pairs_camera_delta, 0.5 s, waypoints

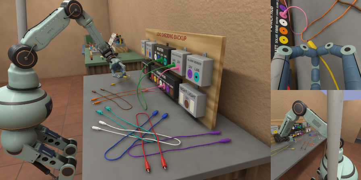R -75 -89 1222, 53 75 -39, -42 64 64, 2, tips 0 -6 130, 9 4 133, -10 4 133. Base. Camera 424, -4 -93 -35

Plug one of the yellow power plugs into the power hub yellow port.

position x=+66 y=+5 z=-38 rotation rx=-9.9 ry=-32.2 rz=-8.1 grip=-2 thumb thumb_x=+0 thumb_y=+3 thumb_z=-2 index index_x=-10 index_y=-5 index_z=-8 middle middle_x=+10 middle_y=-4 middle_z=-8
